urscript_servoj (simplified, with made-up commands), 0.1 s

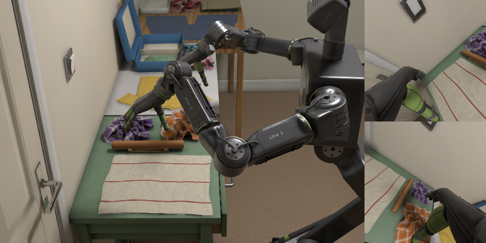R joints 80 42 -59 114 -122 100 -120, 495 -156 1040, 0 0 -100, 100 0 0, 96, tips 15 -12 123, 21 106 124, 4 106 125, -13 107 122, -28 104 102. L joints 76 35 -48 94 50 -97 41, 579 196 1052, 0 0 -100, -100 0 0, 96, tips 15 12 123, 21 -106 124, 4 -106 125, -13 -107 122, -28 -104 102. Torso joints 385. Base. Camera 242 1489 1828, 15 -85 -50, -99 -15 -3
right: servoj([1.3915, 0.7301, -1.0236, 1.9955, -2.1339, 1.7370, -2.0931])
right: rq_move(0)
right: set_thumb([0.015, -0.012, 0.123])
right: set_index([0.021, 0.106, 0.124])
right: set_middle([0.004, 0.106, 0.125])
right: set_ring([-0.013, 0.107, 0.122])
right: set_little([-0.028, 0.104, 0.102])
left: servoj([1.3258, 0.6051, -0.8462, 1.6365, 0.8791, -1.6988, 0.7167])
left: rq_move(0)
left: set_thumb([0.015, 0.012, 0.123])
left: set_index([0.021, -0.106, 0.124])
left: set_middle([0.004, -0.106, 0.125])
left: set_ring([-0.013, -0.107, 0.122])
left: set_little([-0.028, -0.104, 0.102])
set_torso([0.385])
set_base([0.000, 0.000, 0.0000])

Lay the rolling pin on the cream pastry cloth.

right: servoj([1.3874, 0.7351, -1.0224, 1.9868, -2.1329, 1.7278, -2.1027])
left: servoj([1.3296, 0.5951, -0.8515, 1.6243, 0.8745, -1.6976, 0.7154])
set_base([0.015, -0.024, 0.0661])
